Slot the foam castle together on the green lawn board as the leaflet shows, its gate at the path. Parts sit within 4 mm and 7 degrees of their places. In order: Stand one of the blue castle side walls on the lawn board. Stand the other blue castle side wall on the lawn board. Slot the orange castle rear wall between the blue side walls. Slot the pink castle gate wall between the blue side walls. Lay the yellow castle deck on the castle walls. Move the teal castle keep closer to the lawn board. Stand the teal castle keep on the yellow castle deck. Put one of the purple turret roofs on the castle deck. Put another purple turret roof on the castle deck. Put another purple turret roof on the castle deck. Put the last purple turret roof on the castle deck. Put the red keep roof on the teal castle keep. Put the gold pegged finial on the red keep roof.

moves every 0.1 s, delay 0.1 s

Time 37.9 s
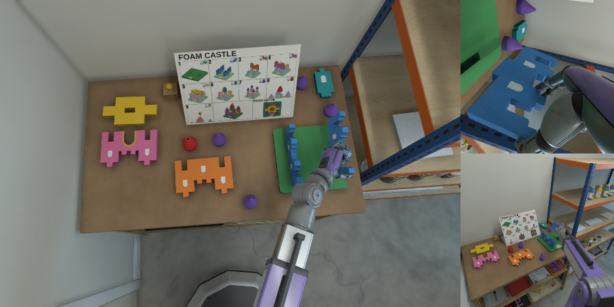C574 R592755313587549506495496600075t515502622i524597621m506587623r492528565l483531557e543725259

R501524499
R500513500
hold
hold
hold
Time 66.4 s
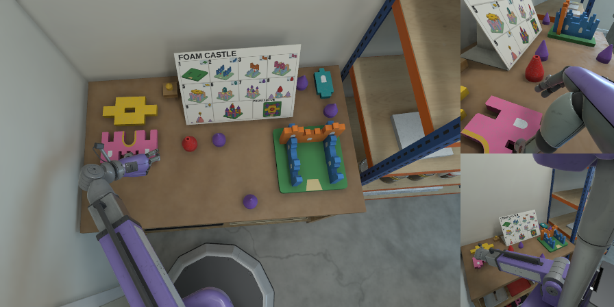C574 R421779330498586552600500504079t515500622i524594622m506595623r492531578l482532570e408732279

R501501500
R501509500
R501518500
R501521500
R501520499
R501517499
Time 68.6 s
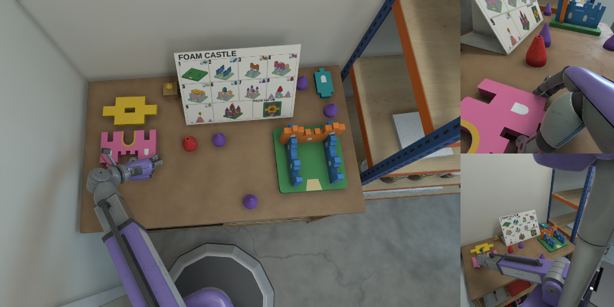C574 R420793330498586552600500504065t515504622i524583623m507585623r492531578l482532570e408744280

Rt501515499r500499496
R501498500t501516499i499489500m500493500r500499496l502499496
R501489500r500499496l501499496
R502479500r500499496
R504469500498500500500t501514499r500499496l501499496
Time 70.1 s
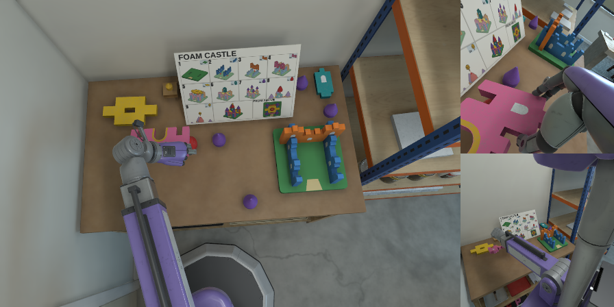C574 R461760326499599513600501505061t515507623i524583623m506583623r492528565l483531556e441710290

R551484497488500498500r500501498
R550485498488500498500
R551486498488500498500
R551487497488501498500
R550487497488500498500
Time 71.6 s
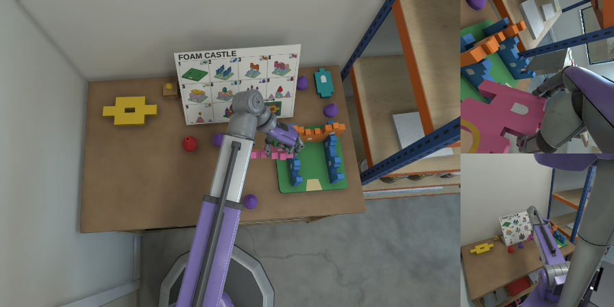C574 R544739318502585447600501505061t515507623i524583623m506583623r492529564l483531556e509696316

R551491497487499498500
R551492497487499498500
R551493498487500498500
R552493497487500499500
R549495497487499499500
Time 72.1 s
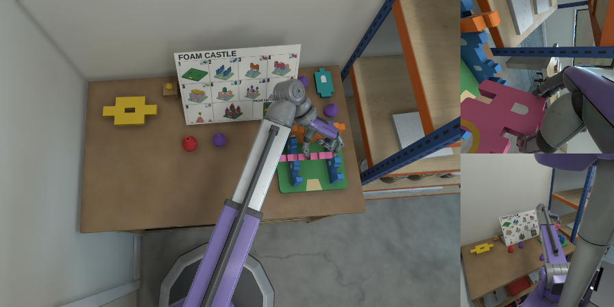C574 R573734315502569428600501504061t515507623i524583623m506583623r492529564l483531556e533698324

R545498497487499498500
R538503498487499498500
R530508499489499498500
R517514500493499499500
R506517500497499499500
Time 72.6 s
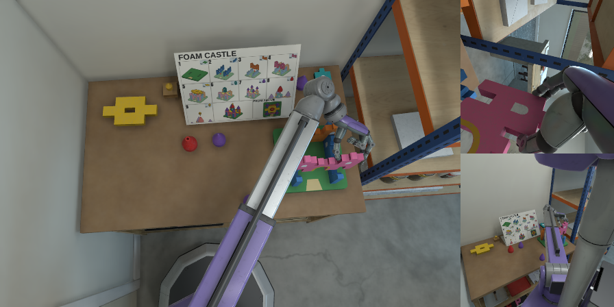C574 R592737313504552415600501505061t515507623i524583623m506583623r492529564l483531556e550707330

R500512499
hold
hold
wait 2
R499499500
R498498500
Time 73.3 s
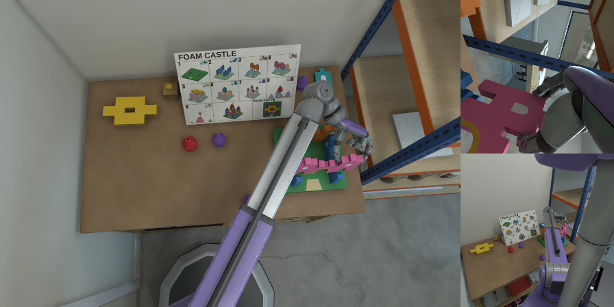C574 R592740313505552415600500506061t515507623i524583623m506583623r492529564l483531556e549710330

hold
hold
hold
R500505499t500514498i498490499m501495499
R500510499501501500500
R500511500
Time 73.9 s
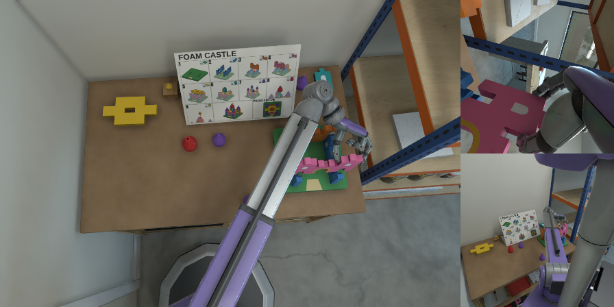C574 R591741313505552415600500505061t515507623i524583623m507584623r492529564l483531556e549712330

R500510500
R500511499t500511499m500495500
R499514499i500490500
R499515499t500510499m500496500
R499515500t500509499i500491500
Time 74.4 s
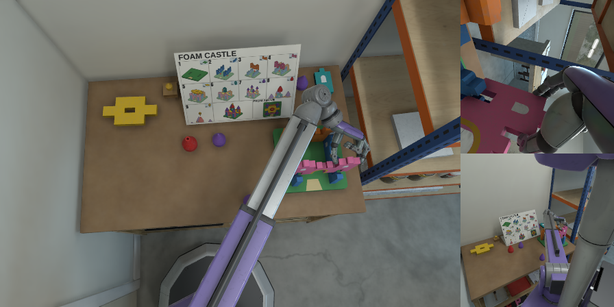C574 R592748313504552415600500505061t514507623i524583623m507584623r492529564l483531556e550718331

R500513500i499491500
R500510499l501500501
R499507499
R499506499t501508499
R499506500
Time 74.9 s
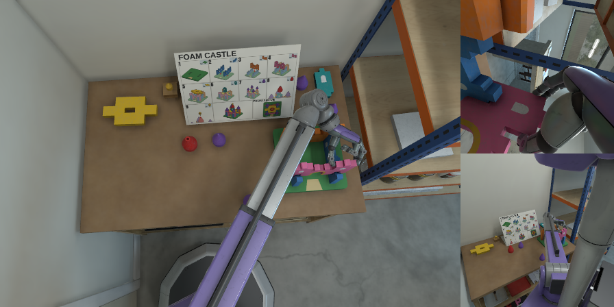C574 R592755313504552415600500505062t514507623i524583623m507584623r492529564l483531556e550723331

R499506500
R499504499
R500501499
hold
hold
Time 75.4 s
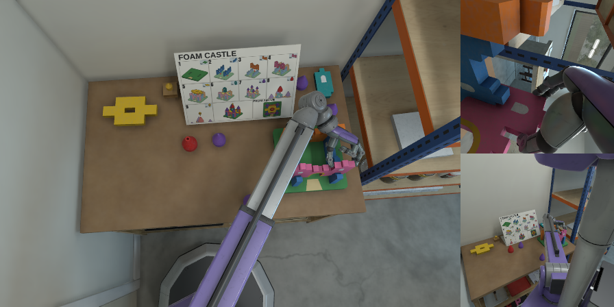C574 R592757313504552415600500505062t515507623i524583623m507584623r493529564l483531556e550725331

R499504499
R499510499
R499512499
R499512499
R499510499
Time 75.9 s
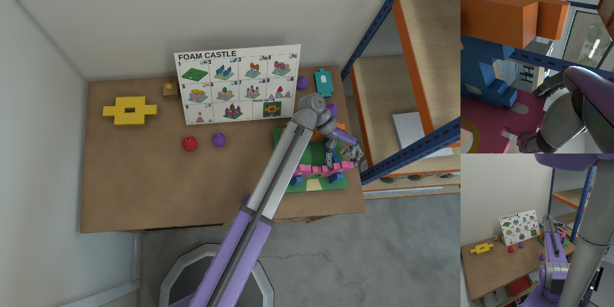C574 R592762313504552415600500505062t515507623i524583623m507584623r493529564l483531556e550729330

R500507500
R500503500
hold
R499500499t501509499m499496499
hold
Rt501507499i500493500
Rt500502500i500498500m500499500r500500499
R500499499t500499500i500501500m501500500r500501500l500500499
Rm501501500r499500500l499500500
R500498499t500499500i500501500r499500500l500500501
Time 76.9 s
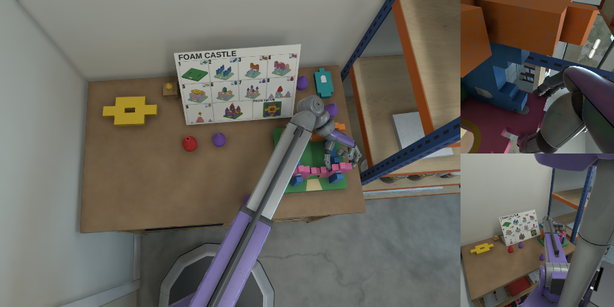C574 R592764313504552415600500505064t514506623i524585623m507585623r493529564l483531556e550731331

Ri500501500m500501500r500499500l500500501
Rt500497500i500503500m500503501l501500500
Rt501494499i500508499m500506500r500500503l500500502
Rt501492499i500509499m500509500r499501507l500500508
R499499500t501496499r499501506l500500506
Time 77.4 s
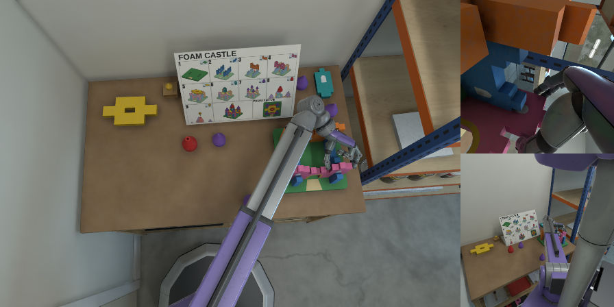C574 R592764313504552415600500505076t515500622i524592622m507591623r492529567l482531559e550731331

Rt500499500m499504500l500501509
R499497499t500503500i500499500m499500500r500501503l500501505
R499488499r500501503l500501505
R499478500500499500500r500501503l500501504
R495470500500497502500r500501503
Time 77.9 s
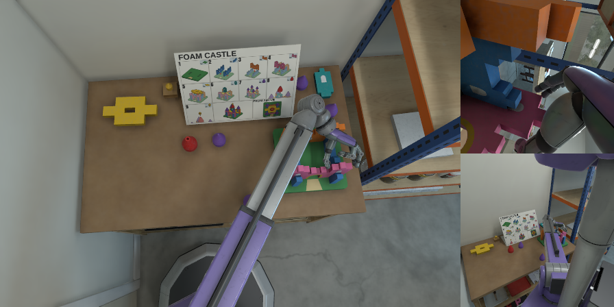C574 R592759313505553415600500505078t515501622i524594622m506594623r492530575l482532567e550727330

R490468501500494503500r500501503
R480473505500489504500l500501502
R470481508500485506500
R463489509499483507500l500500502
R460494510499483507500
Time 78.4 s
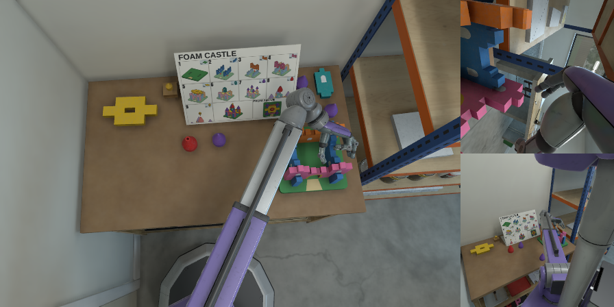C574 R580747317518553417596510527078t515501622i524594622m506594623r492531578l482532570e534714326

R457496511500483507500
R456498511500483507500
R456500511500483507500
R455501511500484508500
R454501511500484508500
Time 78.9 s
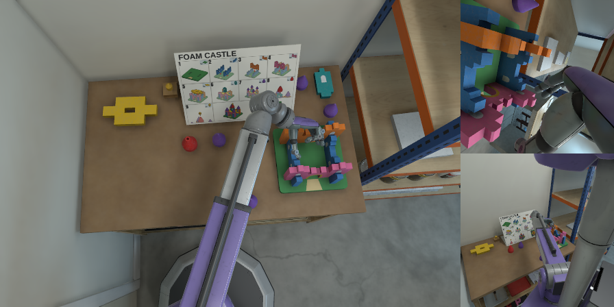C574 R557747324537556426580522556078t515501622i524594622m506594623r492531578l482532571e511709320

R454502512500483508500
R453503512500483508500
R453503512500483507500
R453504512500483507500
R452505512500483508500
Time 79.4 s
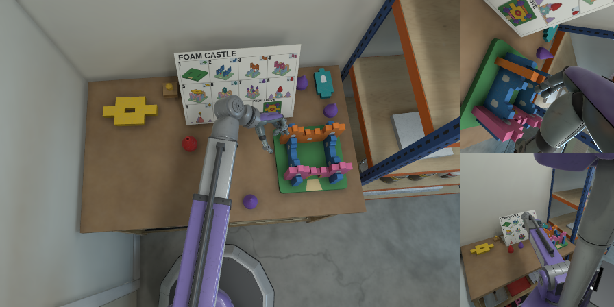C574 R531749332551562440554531578078t515501622i524594622m506594623r492531578l482532571e490707314

R452505512500484508500
R453504512500484508500
R453505513500483508500
R452505513500483508500
R452505512500483508500
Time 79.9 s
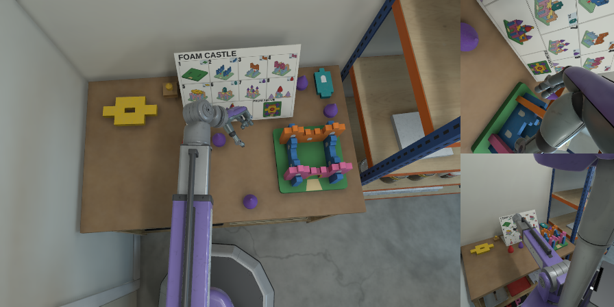C574 R505752340559569458521537590078t515501622i524594622m506594623r492531578l482532571e473705311

R452505512500483509500
R452506513500483509500
R453506513500483508500
R453507513500483508500
R453507513500483508500
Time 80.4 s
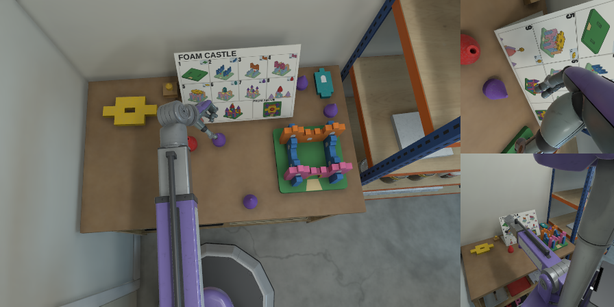C574 R479756348560577477486538591078t515501622i524594622m506594623r492531578l482532571e459705310

R452507513500483508500
R453506513500483508500
R453507513499483509500
R454507513499483509500
R455507513500483508500
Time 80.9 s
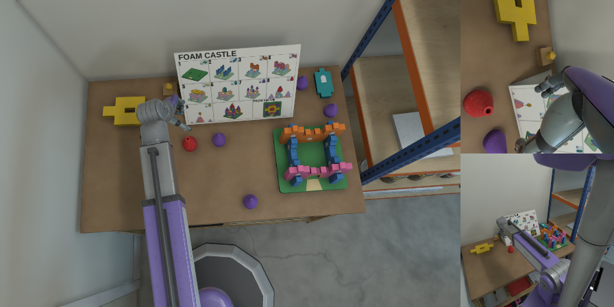C574 R453760356553585495452535581078t515501622i524594622m506594623r492531578l482532571e447706314

R455507513500483508500
R455508513500483509500
R455508513500483509500
R457508513500483508500
R457508513499483508500
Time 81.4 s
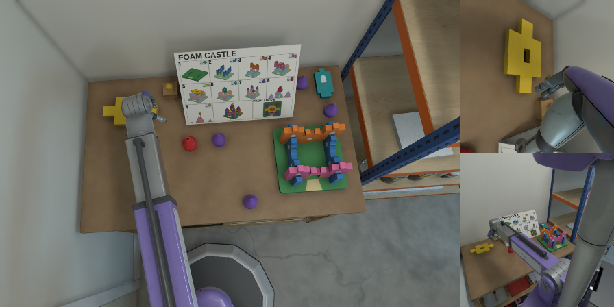C574 R428764364540591510425527561078t515501622i524594622m506594623r492531578l482532571e437710321

R457509513499483509500
R458509513500483509500
R460509513500483508500
R460509513500482508500
R461510512500482508500
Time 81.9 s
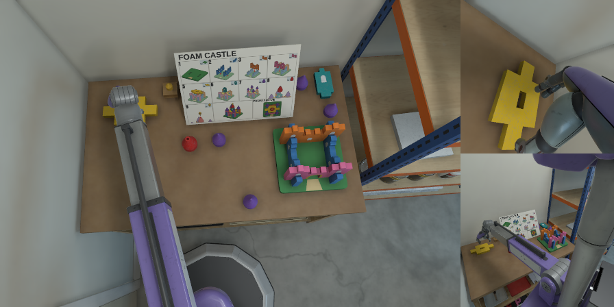C574 R404770372522595520407515532078t515501622i524594622m506594623r492531578l482532571e427715332

R464510512499483508500
R467511511499484508500
R471512510500485508500
R479514507500487507500
R486516505499489506500
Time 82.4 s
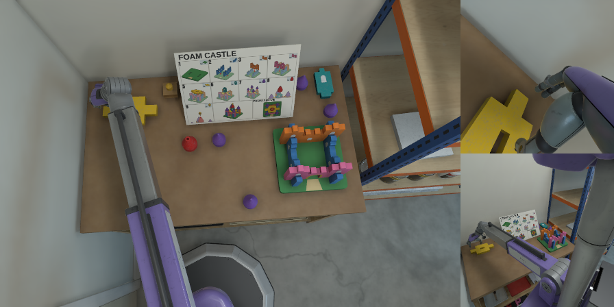C574 R386776377504597523400503504078t515501622i524594622m506594623r492531578l482532571e420723344

R494511503
R499503501500498501500
hold
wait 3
R502499499
hold
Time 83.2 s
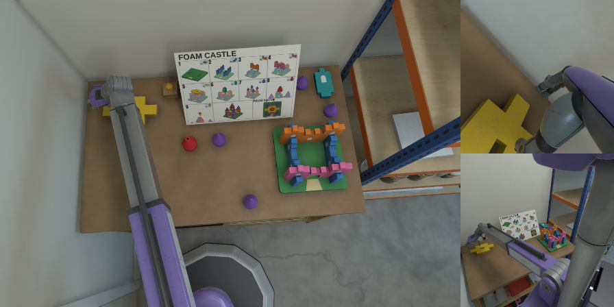C574 R384779378500597523400500498078t515501622i524594622m506594623r492531578l482532571e420726347

hold
hold
R501502500t500498500i500502500m500502500
R502505500t500495500i500505499m500505500
R501506499t500491500i500508498m500509500
R501506499t500492500i500507498m500508500
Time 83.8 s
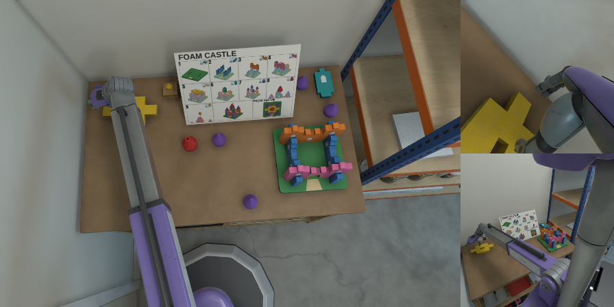C574 R384781378500597523400500498084t515498622i524597621m506597623r492531578l482532571e420728347

R501507499
R501508500
R501512500
R501516499
R500516499
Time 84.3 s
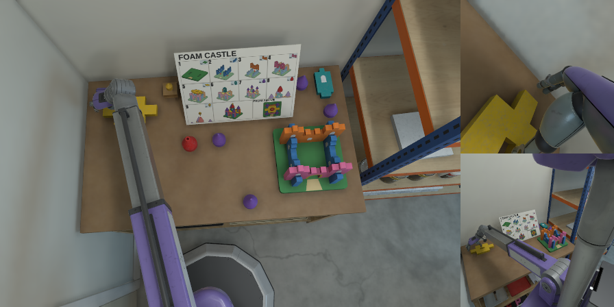C574 R384787378500597523400500498093t515492622i524602619m506604623r492531578l482532571e420734347

R500513499
R501509499
R501505499
hold
hold
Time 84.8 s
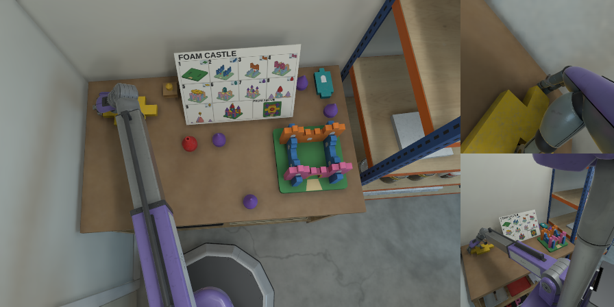C574 R384793378500597523400500498093t515492622i524603619m506604623r492531578l482532571e420738347

R501499500
hold
Rt500502500i500499500m500499500
Rt500506500i500495501m500495500
Rt500509500i500492502m500492500
Rt500506500i500492502m500489500
Rt500505500i500493502m500495500
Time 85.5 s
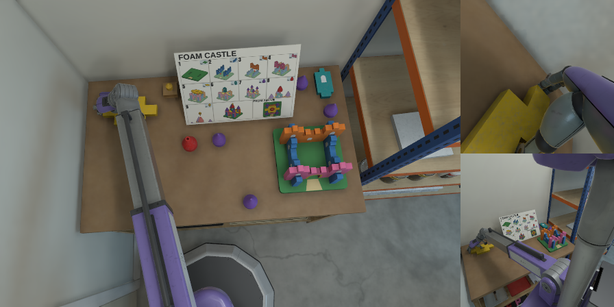C574 R384793378500597523400500498085t515498622i524597621m506598623r492531578l482532571e420738347

Rt500499500m500495500
Rt500505501i500488502m500499500l501500500
Rt500511501i499486502m500497500r500499496l501500497
R501498499t501518500i499486501m500496500l502499496
R501489499i499488501m500495500r500499496
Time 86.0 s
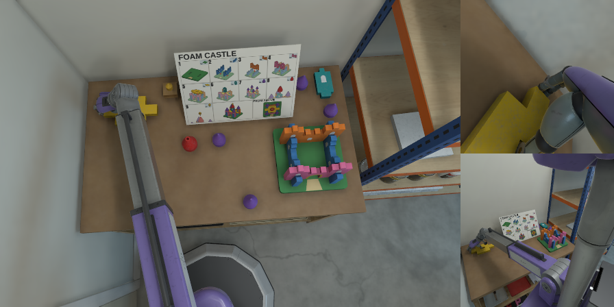C574 R384793378500597523400500498081t514497622i524592622m506593623r492531577l482532569e420738347

R501478499t502516500i499489501m500497500r500499496l502500496
R501467499m500496500r500499496l502499496
R502460499r500499496
R504454498r500499496l501499496
R509452497
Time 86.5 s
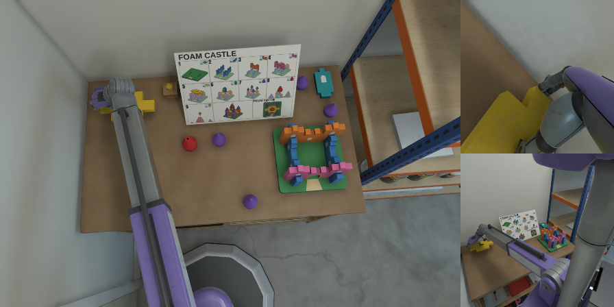C574 R385778378500597523400500498079t515499622i524593622m506593623r492530572l484530563e421723346

R518452495r500499496l500500497
R526455493m500497500r500499496l500500498
R534461491
R540468489t501514500r500500496l500501498
R545474487499499500500
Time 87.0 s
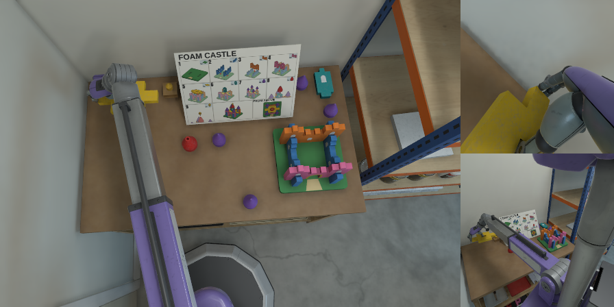C574 R398754374500597523400500498079t515499622i524593622m506593623r492528567l483530559e434704341

R547477486
R549481486r499500497
R550484485500500500500
R550487485
R551489486
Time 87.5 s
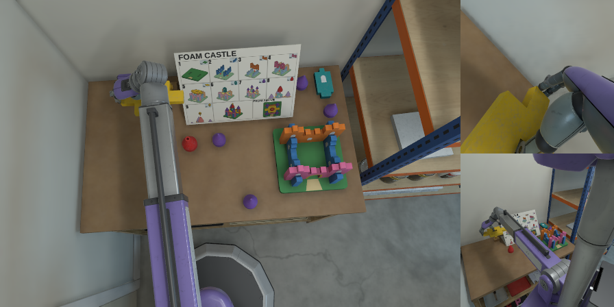C574 R423744366499597523400500497079t515499622i524593622m506593623r492528564l483531557e457695333

R552490486
R552492485
R552493485500499499500
R551493486
R551494486
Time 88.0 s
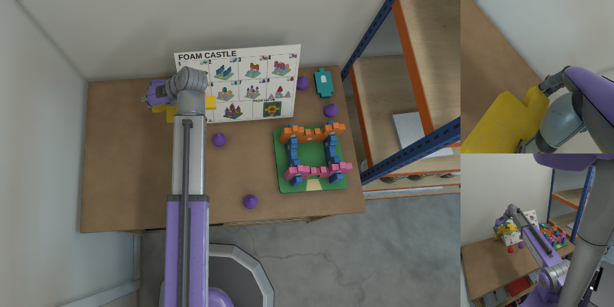C574 R451739358499597523400500496079t515499622i524593622m506593623r492528564l483531557e480692325

R551495485
R551496485
R552497485
R552498485
R552498485
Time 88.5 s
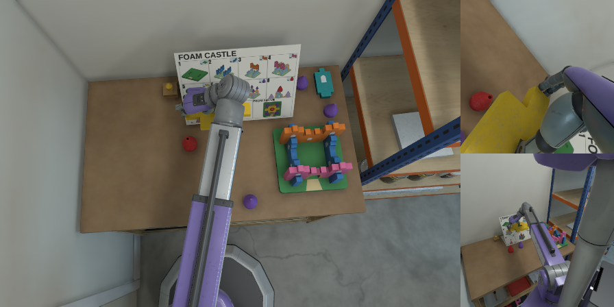C574 R479737350499597523400500496079t515499622i524593622m506593623r492528564l483531557e504690317

R552499486499499499500
R551500486
R552500486
R552500485
R552501485
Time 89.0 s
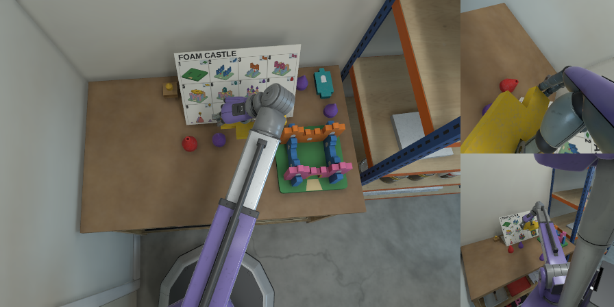C574 R506736341499597523400500496079t515499622i524593622m506593623r492528564l483531557e527690311

R552503485
R552504486
R551505486
R551506485500499500500
R549508486
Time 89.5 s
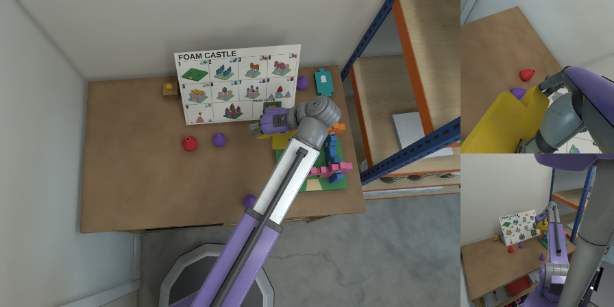C574 R534738333499597523400500495079t515499622i524593622m506593623r492528564l483531557e551692305

R547512487
R541515488
R530521491
R519525494
R509525497
